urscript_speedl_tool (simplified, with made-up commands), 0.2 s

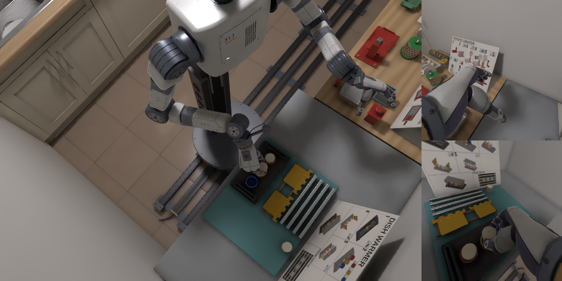R 86 1321 360, 41 91 -1, -3 0 -100, 20, tips 15 22 124, 15 69 125, 7 45 62, -10 42 56, -22 42 51. L 488 1161 520, 20 78 -59, -98 11 -18, 96, tips 15 12 123, 21 -106 124, 4 -106 125, -13 -107 122, -28 -104 102. Base. Camera 1421, -8 94 34, 100 9 0

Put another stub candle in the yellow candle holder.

right: speedl(in_tool([-0.006, -0.006, 0.022, 0.00, -0.01, -0.03]), a=5)
right: rq_move(243)
right: set_thumb([0.000, 0.000, 0.000])
right: set_index([0.000, 0.000, 0.000])
right: set_middle([0.000, 0.000, 0.000])
right: set_ring([0.000, 0.000, 0.000])
right: set_little([0.000, 0.000, 0.000])
left: speedl(in_tool([0.000, 0.000, 0.000, 0.00, 0.00, 0.00]), a=5)
left: rq_move(0)
left: set_thumb([0.000, 0.000, 0.000])
left: set_index([0.000, 0.000, 0.000])
left: set_middle([0.000, 0.000, 0.000])
left: set_ring([0.000, 0.000, 0.000])
left: set_little([0.000, 0.000, 0.000])
set_base([0.000, 0.000, 0.00])
